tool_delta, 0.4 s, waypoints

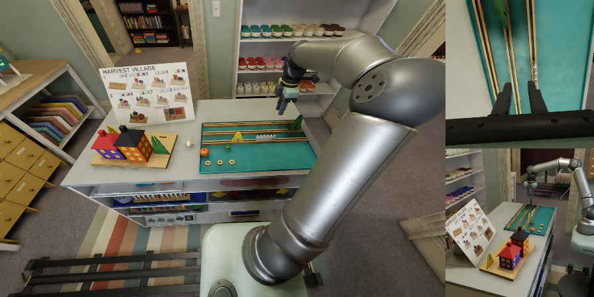R 256 413 550, 0 100 0, 3 0 -100, 26. Base. Head -2 51. Camera 589, 0 78 62, 100 0 0

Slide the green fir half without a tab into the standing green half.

R645470517500500497500
